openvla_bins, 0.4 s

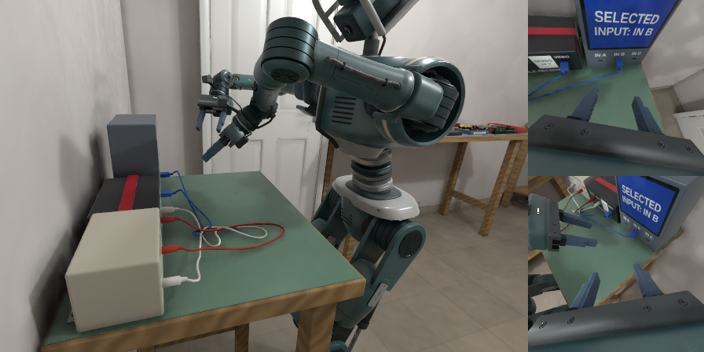R -184 -162 964, -17 89 -42, -98 -11 16, 60. L -157 -64 832, -75 61 24, 4 -33 94, 60. Base. Camera 1238, 5 -94 -33

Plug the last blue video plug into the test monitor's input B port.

128 128 128 128 128 128 139 137 126 127 128 136 130 139 128 128 128
